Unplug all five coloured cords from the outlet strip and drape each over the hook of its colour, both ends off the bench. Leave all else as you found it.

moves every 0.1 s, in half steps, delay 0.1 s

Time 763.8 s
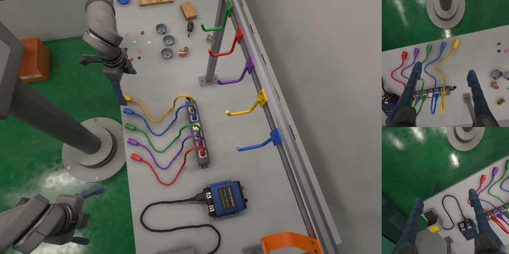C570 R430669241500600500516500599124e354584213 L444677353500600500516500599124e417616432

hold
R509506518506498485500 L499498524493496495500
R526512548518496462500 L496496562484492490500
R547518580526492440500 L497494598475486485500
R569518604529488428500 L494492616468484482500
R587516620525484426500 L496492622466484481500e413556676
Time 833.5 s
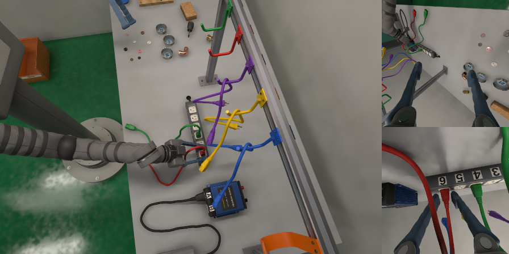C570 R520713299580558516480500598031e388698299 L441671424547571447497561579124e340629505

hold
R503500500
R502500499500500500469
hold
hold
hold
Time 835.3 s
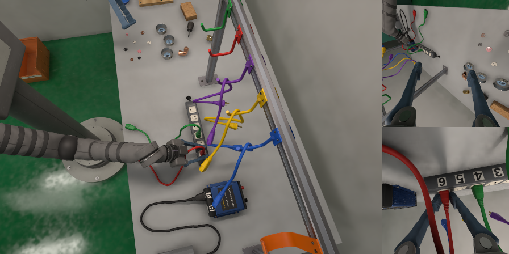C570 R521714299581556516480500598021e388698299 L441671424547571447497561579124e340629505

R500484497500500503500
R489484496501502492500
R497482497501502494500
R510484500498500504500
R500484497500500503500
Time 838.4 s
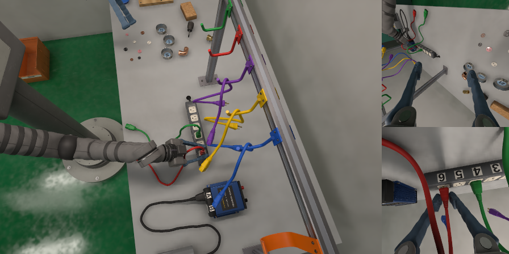C570 R520711299581556516481500598020e388698300 L441671424547571447497561579124e340629505

R504492499499500506500
R489490496501500494500
R497490497501500494500
R508494501498500507500
R503498500498500504500
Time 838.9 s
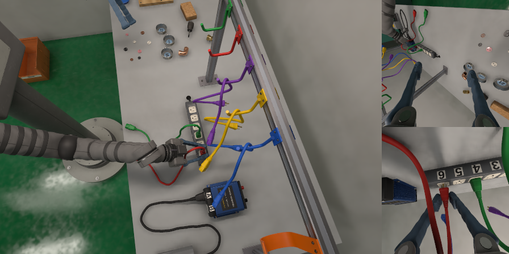C570 R520709299581556516480500598020e388697299 L441671424547571447497561579124e340629505

R486500496501500494500
R485502497499500493500
R496504498498500501500
hold
hold
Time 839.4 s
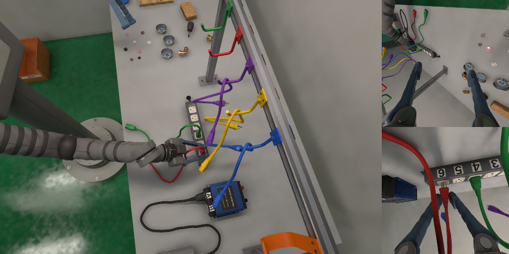C570 R520708299581556516481500598020e388698299 L441671424547571447497561579124e340629505

R503504500
hold
hold
hold
R500502500
R500494500e503496510
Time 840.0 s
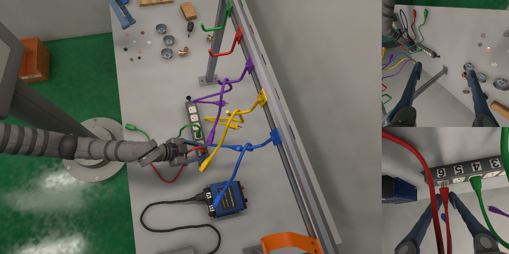C570 R521708299580557516481500598020e390697300 L441671424547571447497561579124e340629505

R501476502e509492511
R486466499
R458472493
R440492489
R440516489
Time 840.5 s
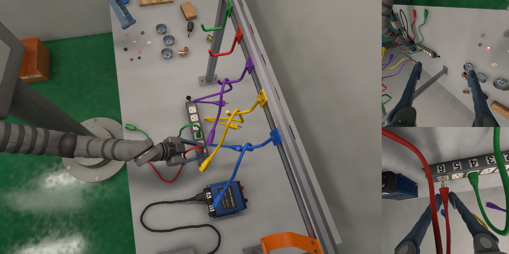C570 R517703298581557516481501598020e389697301 L441671424547571447497561579124e340629505

R457542491
R475564495
R489566496
R496550498
R500528500500500500532
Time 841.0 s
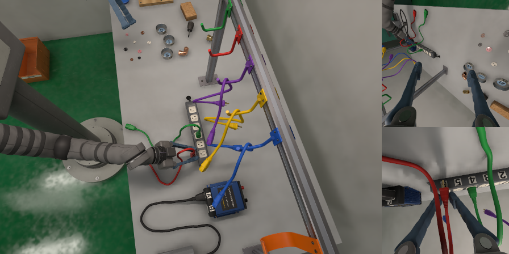C570 R510713297580557516480500598020e380703301 L441671424547571447497561579124e340629505

hold
hold
hold
hold
hold
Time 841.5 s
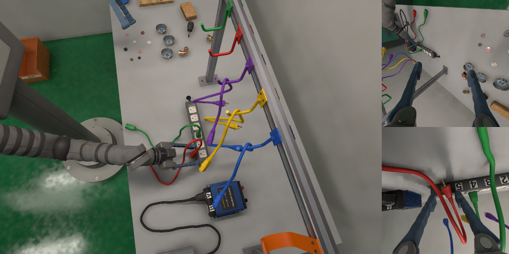C570 R510715297580557516481500598052e379703300 L441671424547571447497561579124e340629505

hold
hold
R482506491484488500500
R466512481470476501500
R453518474457468501500
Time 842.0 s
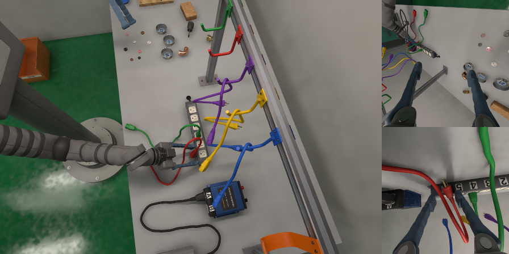C570 R509716296580558516478504597052e379704299 L441671424547571447497561579124e340629505

R450520476452464501500
R451520481452462501500e466516445
R453518484454464501500
R464512491467474501500
R477508493482486499460
